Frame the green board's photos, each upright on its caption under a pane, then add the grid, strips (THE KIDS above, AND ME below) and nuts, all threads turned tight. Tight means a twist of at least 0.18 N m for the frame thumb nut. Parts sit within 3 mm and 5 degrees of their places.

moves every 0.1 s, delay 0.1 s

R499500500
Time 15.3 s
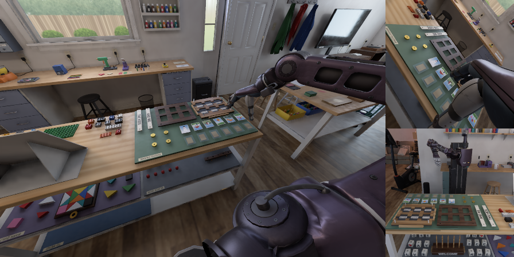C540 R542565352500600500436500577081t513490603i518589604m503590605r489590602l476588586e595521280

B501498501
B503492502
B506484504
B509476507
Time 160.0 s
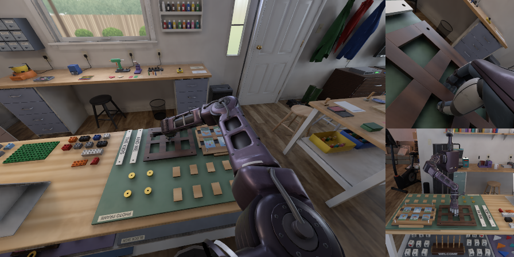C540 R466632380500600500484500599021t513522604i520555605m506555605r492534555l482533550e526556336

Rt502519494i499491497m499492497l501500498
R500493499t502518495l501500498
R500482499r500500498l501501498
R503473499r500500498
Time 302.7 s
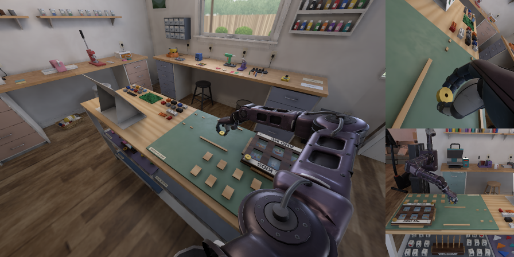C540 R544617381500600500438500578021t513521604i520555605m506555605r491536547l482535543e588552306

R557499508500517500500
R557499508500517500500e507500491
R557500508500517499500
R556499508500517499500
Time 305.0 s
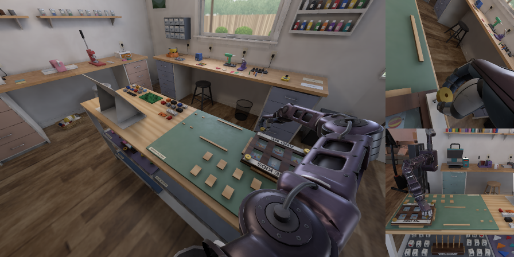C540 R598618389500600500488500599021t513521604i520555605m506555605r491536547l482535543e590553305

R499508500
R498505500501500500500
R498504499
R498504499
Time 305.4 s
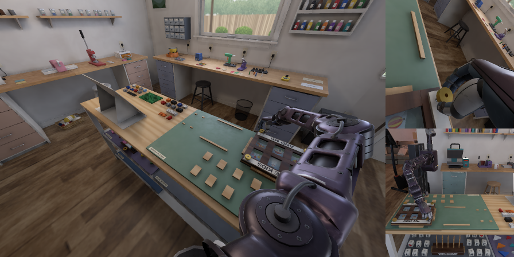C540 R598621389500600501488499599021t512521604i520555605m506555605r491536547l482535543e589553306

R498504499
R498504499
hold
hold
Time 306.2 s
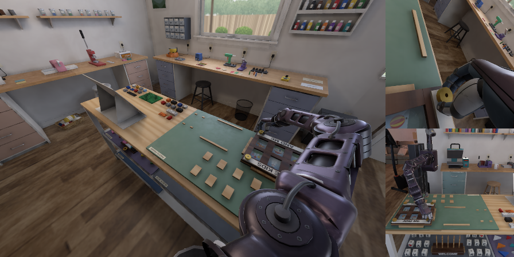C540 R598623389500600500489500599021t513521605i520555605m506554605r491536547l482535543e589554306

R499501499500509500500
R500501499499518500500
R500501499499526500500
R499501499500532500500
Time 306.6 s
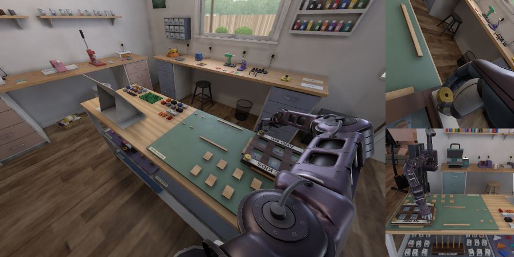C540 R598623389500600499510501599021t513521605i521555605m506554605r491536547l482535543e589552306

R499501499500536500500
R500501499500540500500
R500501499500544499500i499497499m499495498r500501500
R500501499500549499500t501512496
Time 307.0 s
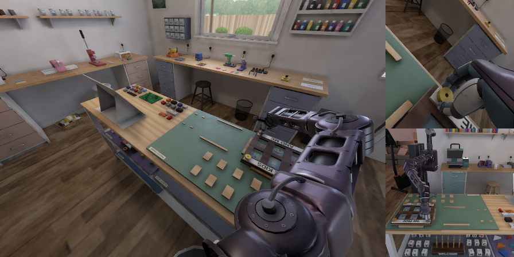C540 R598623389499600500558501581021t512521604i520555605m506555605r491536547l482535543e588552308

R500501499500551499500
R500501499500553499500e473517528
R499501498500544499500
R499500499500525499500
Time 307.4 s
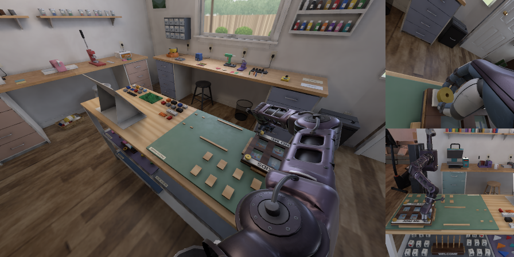C540 R598624389499600500596501528021t512521604i520555605m505555605r491536547l482535543e579558317

R500500498500509499500
R500500498
Rt503512498m500495499
Rt502509498m500496499
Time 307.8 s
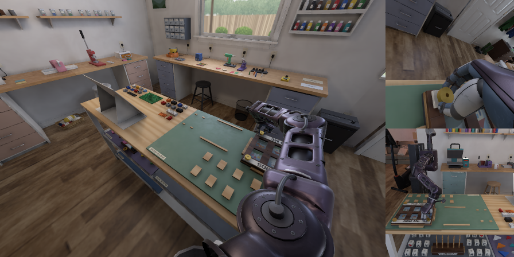C540 R598624389500600500598500520021t512522604i520555605m505555605r491536547l482535543e577559318

R502499500500498500500t501504500i500499500m500498500
R504498502500496500500t499499500i500501500m500501500
R503498511500495500500t499499500
R500499520500495500500t500501499i500502500
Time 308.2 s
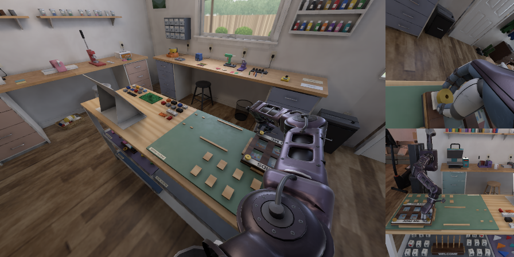C540 R599624391500600500597500524026t511516604i520556605m505555605r491536547l482535543e576560319

R489500516500495500500m500501500
R481500501500495500500
R489498477501495499500i500501500m500503500r500500502l500499501
R506498458501495499500t501500500i500502500r500498505l500498504
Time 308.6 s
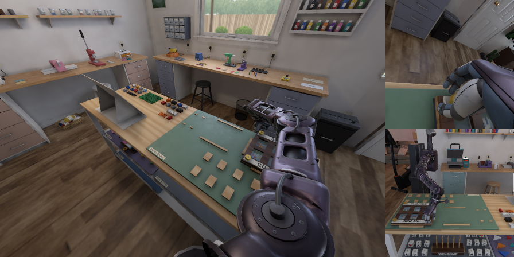C540 R594624392500600500595500531026t511520603i520557605m506560606r491536547l482535543e577559318

R519499465500495500500
R521499486499495501500t501500501
R508499519499495501500r500500502
R491500539499495500500l501500501
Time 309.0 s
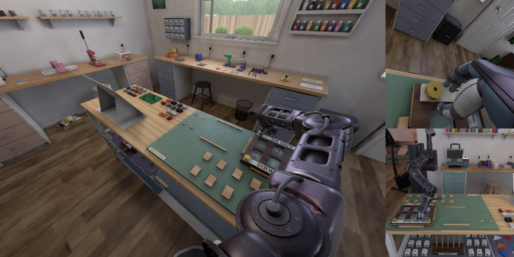C540 R601624387500600500593500537027t512519604i520559605m505559605r492534552l482533547e582556314

R477500531500495500500r500500502l501500501
R475500509501495500500t509506500l500500501
R492500479501495499500l500500501
R511499460501495500500t501501500r500500501l500500501
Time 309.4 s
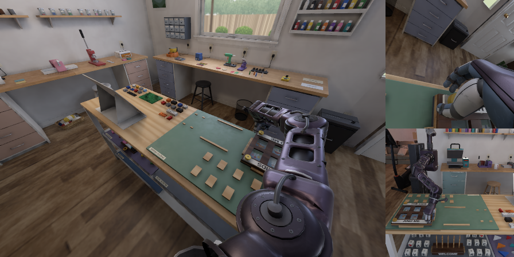C540 R595624389500600500589499545029t513520604i520559605m506563606r492534554l482533548e580558315

R523499467500496500500l500500501
R522499490499496500500i499498500l500500501
R505499521499495500500r500499501
R485500538500495500500l501500501
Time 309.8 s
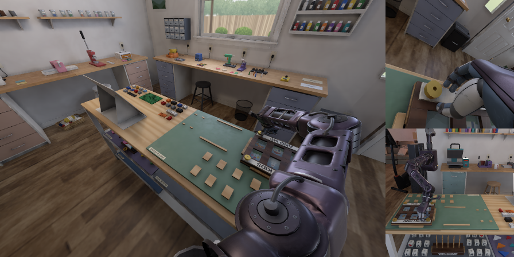C540 R601624387500600500587500550027t513519605i520559605m505559605r492534555l482533549e584555312

R474500527500495500500
R474500506501495500500t509506500
R495500478500495500500
R515499462500495500500t501501500
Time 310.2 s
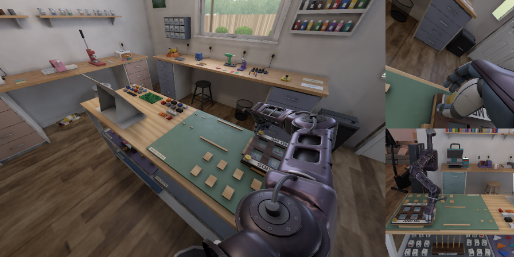C540 R594624390500600500583500556029t513519604i520559605m505562606r492533555l482533550e583556312

R527498471500496500500
R523499493500496500500
R502499521500495500500
R480501536500495500500
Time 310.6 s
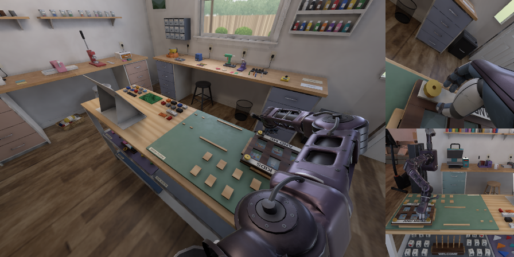C540 R601624388500600500579500561028t513519605i520559605m505559605r492533555l482533550e586554310

R470500524500495500500
R474500502501495500500t507506500
R498499477500495500500
R521499464500495500500
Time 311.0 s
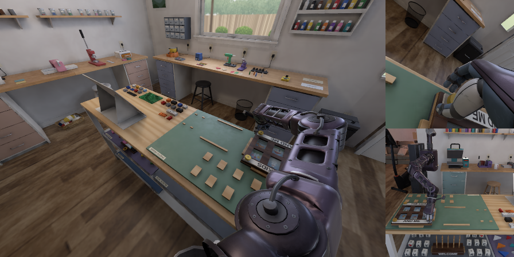C540 R594624390500600501574500567029t513519605i520559605m506562606r492533555l482533550e585554310

R531499475500495500500
R524499497500496500500
R499499522500495500500
R475500533499495500500
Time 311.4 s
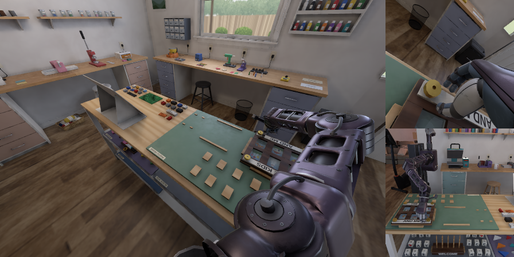C540 R602624388499600500570500571027t513519604i520559605m505559605r492533555l482533550e586553309

R467500519500495500500
R473500499501495500500
R501500477500495499500
R525499468500495500500
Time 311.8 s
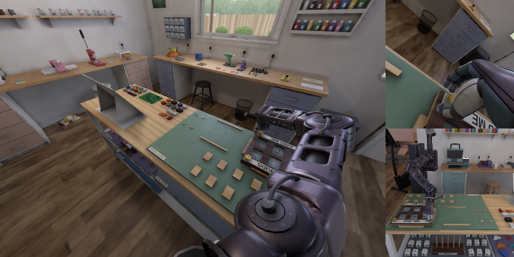C540 R593624390500600500564500577029t513519605i520559605m506562606r492533555l482533550e587553309

R533499480500496500500
R524499500500496500500
R496499521500495500500
R471500529500495500500
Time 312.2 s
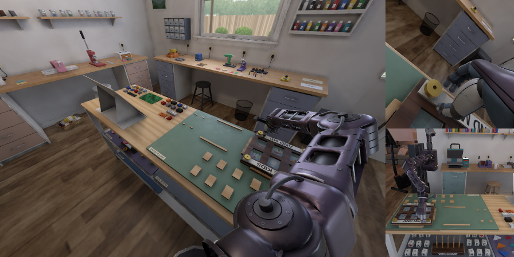C540 R602624389500600500559500581027t513519604i520559605m505559605r492533555l482533550e587552308

R464500515500495500500
R473499496501495500500
R495499483500495499500
R512499481500495500500
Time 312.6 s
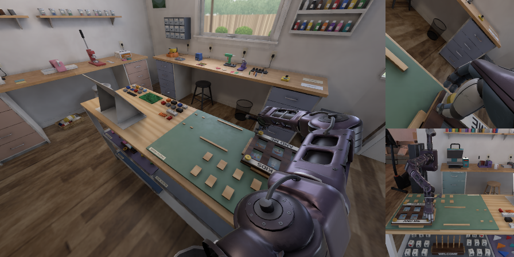C540 R593624390500600501553500585028t513519605i520559605m505561605r492533555l482533550e587552308

R515500486
hold
Rm500493499e504506497
Ri499495500m500493499
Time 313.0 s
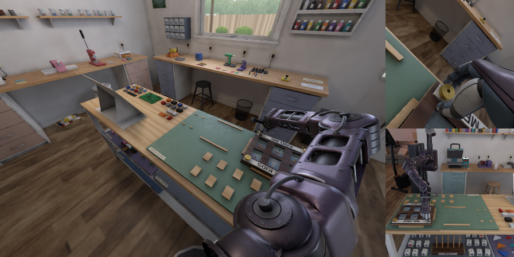C540 R596624387500600501551500586031t513519604i521564606m505563606r492533555l482533550e589550305

Rm500492499
Ri498493499m500492498
R503500495i498492499m500492498
R510500490500498500500i498491498m500492497
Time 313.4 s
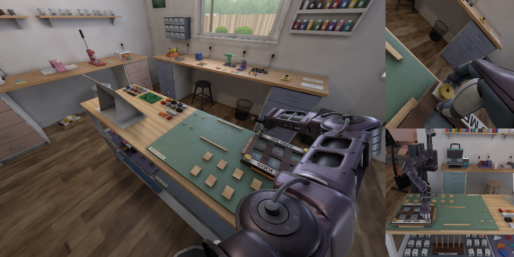C540 R597624387500600501551500586030t513520604i521563606m505561606r492533555l482533550e590550304

R516500492499496500500m500492497
R517500503499495500500i498489498m500496499
R503500516500495500500i498490498m500503501
R477500525501495499500i500499500m500505502
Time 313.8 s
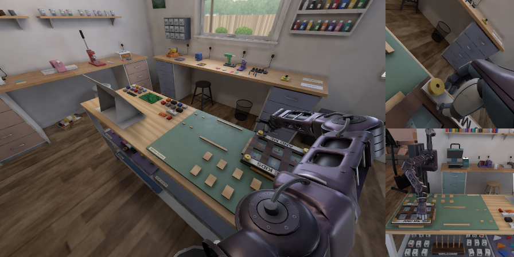C540 R602624388499600500546500589022t513520604i519554604m505555604r492533555l482533550e589551306

R463500518500495499500i501504501
R466499500500495500500i501506502
R491499484500495500500i501504501m500501500
R522499476501495500500
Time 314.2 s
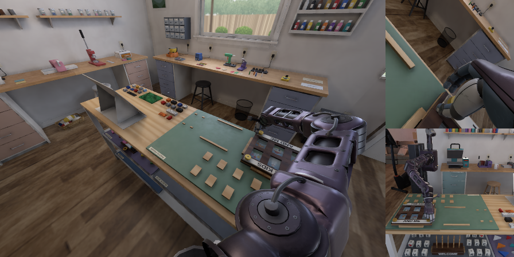C540 R592624389500600500539500592027t513519605i520559606m505559605r492533555l482533550e589551306

R537499483500495500500
R533500499499495500500
R508499514500495500500m499496499
R474499521501495500500m500499500
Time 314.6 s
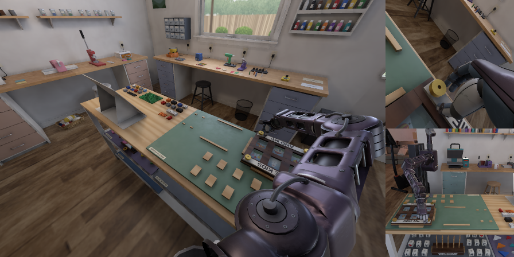C540 R602624389499600500532500595027t513520604i520560606m505559605r492533555l482533550e588552306

R460499513500495499500
R466499496500495500500
R493500483500495500500t505506500
R525500479500495500500t501502500e512494485
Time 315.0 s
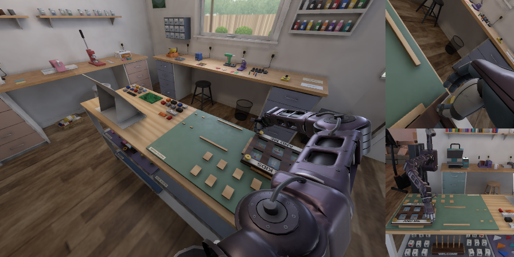C540 R592624389500600500526500597027t513519605i520559606m505559605r492533555l482533550e589551305

R538500488500496500500e506502493
R532500504500496500500t499499500
R505499515500495500500
R471498518500495500500
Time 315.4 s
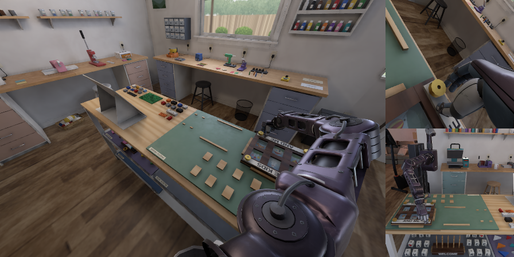C540 R602625390499600500519500598027t513519605i520560606m505559605r492533555l482533550e588553306

R459499507500495499500
R467499491501495500500t505503500
R495499482501495500500t506507500
R527500483500495500500t502502500
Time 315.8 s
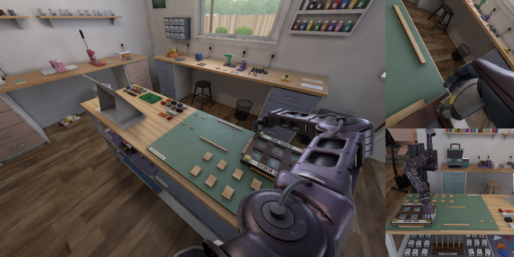C540 R593625388500600501511499599028t513519605i520559606m506561606r492533555l482533550e590552304

R539500494499496500500
R531501508499496500500
R502499516500495500500t499500500
R468498514501495500500
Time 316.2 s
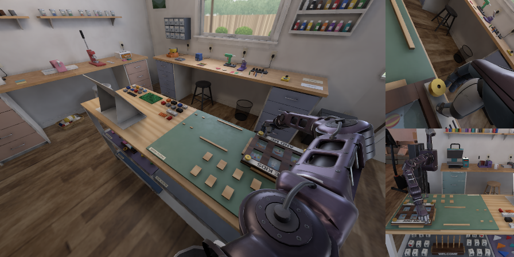C540 R602625390499600500506500600027t513520605i520560606m505559605r492533555l482533550e587555307

R458498502501495499500
R468498487501495500500t505502500
R497499482500495500500t507506500
R529500487499495500500t502502500
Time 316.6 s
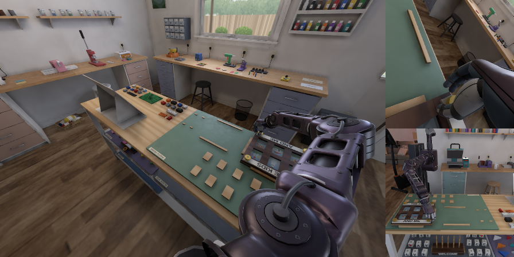C540 R593625387500600500499500600028t513519605i520559606m505559605r492533555l482533550e591552304

R539500500499495501500
R528500512500495500500
R499499516501495500500t499500500
R469499510500495499500
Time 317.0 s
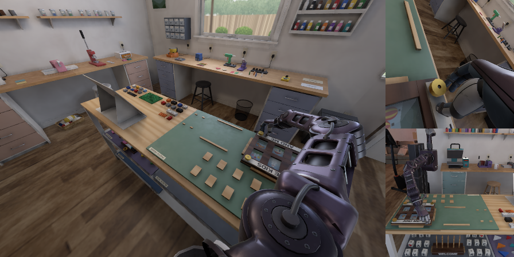C540 R602625391499600500492500600027t513519605i520560606m505559605r492533555l482533550e586556309

R458498497500496499500
R469498484501495500500
R495498482501495500500t507505500
R525500489499496500500t502502500
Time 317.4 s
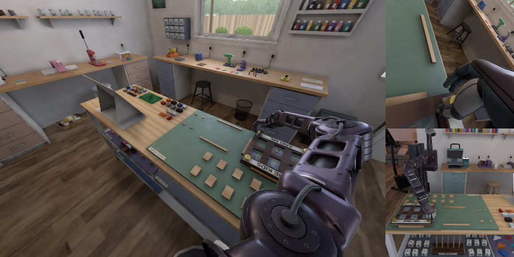C540 R592625387500600500485500599028t512519605i520559606m505559605r492533555l482533550e591554304

R539501500499496501500
R530500507500497500500
R514498509501497499500m499495499
R502495512501498499500i498494499m500499500
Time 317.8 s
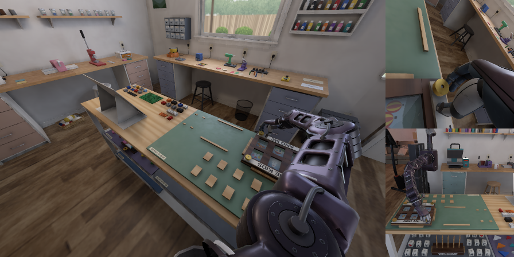C540 R603625389499600500480500598028t514519605i520560606m505559605r492533555l482533550e586557309

R497494513501498499500i499498500
R492499508500498500500i500500499
R482503500499497500500i500501500
R478502493500496500500
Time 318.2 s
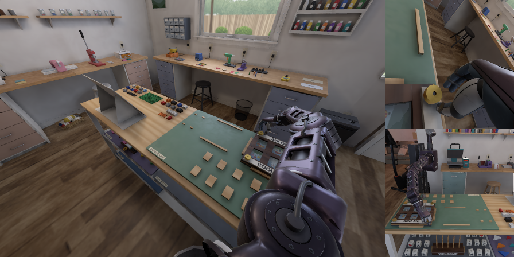C540 R601625392500600500477500597027t511519605i520559605m506559605r492533555l482533550e582558314

R484498489500495500500
R491498489500495500500t506501500e510496489
R496498493t506502500e504497496
Rt504503499e501498500
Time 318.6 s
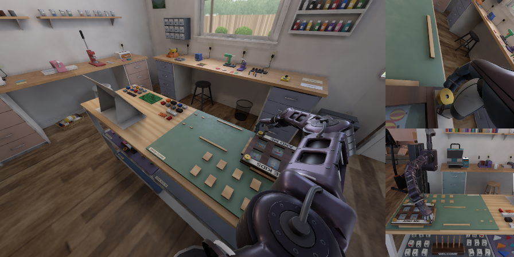C540 R597626389500600500471500596028t513518605i520559605m506559605r492533555l482533550e586557309

R499499498t501501500
Rt499500500
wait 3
R499498498
hold
